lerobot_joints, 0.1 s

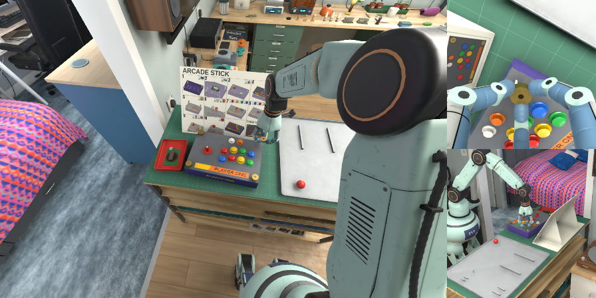R joints -12 29 96 -2 48 -162, 497 112 108, 0 0 -100, -100 8 0, 19, tips 0 -18 146, 15 9 145, -16 9 146. Torso joints 284. Base. Camera 43 220 673, 56 7 -83, 13 -99 0
{"j1.pos": -12.5, "j2.pos": 28.5, "j3.pos": 96.3, "j4.pos": -2.3, "j5.pos": 48.1, "j6.pos": -161.7, "grip.pos": 14, "thumb_x.pos": 0.0, "thumb_y.pos": -17.6, "thumb_z.pos": 145.8, "index_x.pos": 15.3, "index_y.pos": 8.9, "index_z.pos": 145.3, "middle_x.pos": -15.6, "middle_y.pos": 8.9, "middle_z.pos": 145.7, "t1.pos": 284.1, "forward.pos": 0.0, "left.pos": 0.0, "turn_left.pos": 0.0}

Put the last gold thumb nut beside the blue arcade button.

{"j1.pos": -13.3, "j2.pos": 29.2, "j3.pos": 94.8, "j4.pos": -2.4, "j5.pos": 48.9, "j6.pos": -165.3, "grip.pos": 3, "thumb_x.pos": 0.0, "thumb_y.pos": -6.8, "thumb_z.pos": 140.9, "index_x.pos": 2.4, "index_y.pos": 1.1, "index_z.pos": 138.3, "middle_x.pos": -1.7, "middle_y.pos": 0.0, "middle_z.pos": 137.8, "t1.pos": 284.1, "forward.pos": 0.0, "left.pos": 0.0, "turn_left.pos": 0.0}
